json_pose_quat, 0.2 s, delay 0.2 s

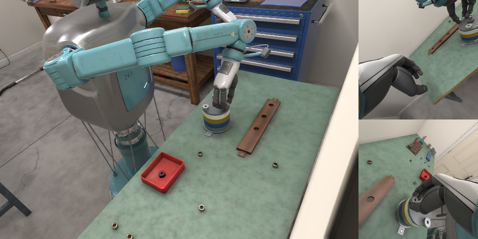R 550 -87 107, -1 0 -100, -31 -95 1, 17, tips 16 29 125, 24 62 126, 6 62 125. L 471 230 170, 0 0 -100, -97 25 0, 30, tips 15 -24 125, 23 -70 126, 6 -69 125. Base. Camera 722 -700 606, -38 66 -65, 91 39 -14
{"right": {"position": [0.550, -0.087, 0.107], "rotation": [0.002, 0.988, -0.156, -0.004], "gripper": 0.017, "thumb": [0.016, 0.029, 0.125], "index": [0.024, 0.062, 0.126], "middle": [0.006, 0.062, 0.125]}, "left": {"position": [0.471, 0.230, 0.170], "rotation": [0.001, 0.614, -0.790, 0.000], "gripper": 0.030, "thumb": [0.015, -0.024, 0.125], "index": [0.023, -0.070, 0.126], "middle": [0.006, -0.069, 0.125]}, "base": [0.000, 0.000, 0.000]}

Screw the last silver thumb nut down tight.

{"right": {"position": [0.550, -0.087, 0.120], "rotation": [0.001, 0.952, 0.307, -0.001], "gripper": 0.026, "thumb": [0.016, 0.026, 0.125], "index": [0.024, 0.068, 0.126], "middle": [0.006, 0.066, 0.125]}, "left": {"position": [0.470, 0.230, 0.170], "index": [0.023, -0.070, 0.125], "middle": [0.006, -0.070, 0.125]}}
